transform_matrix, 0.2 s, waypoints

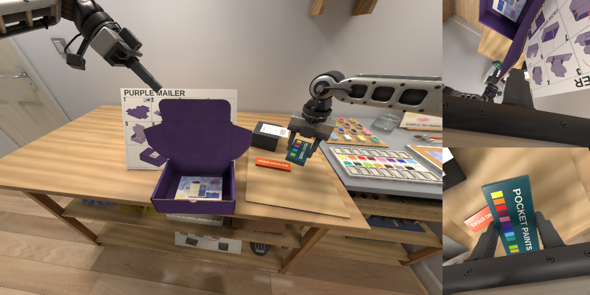R 472 -327 111, 1 0 -100, -67 -74 0, 56. L 536 98 316, -11 -61 -79, 98 4 -17, 0. Base. Head -8 38. Camera 125 -12 426, 78 -11 -62, -14 -99 0
right matrix: 0.739 -0.674 0.006 0.472 -0.674 -0.739 -0.002 -0.327 0.006 -0.003 -1.000 0.111; gripper: 0.056
left matrix: -0.136 0.984 -0.113 0.536 0.794 0.040 -0.607 0.098 -0.593 -0.172 -0.787 0.316; gripper: 0.000
base: 0.000 0.000 0.000
head: -0.140 0.664

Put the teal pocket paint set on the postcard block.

right matrix: 0.605 -0.796 0.003 0.445 -0.796 -0.605 0.001 -0.276 0.001 -0.003 -1.000 0.113; gripper: 0.053
left matrix: -0.135 0.984 -0.112 0.536 0.794 0.040 -0.607 0.097 -0.593 -0.171 -0.787 0.317
head: -0.138 0.663
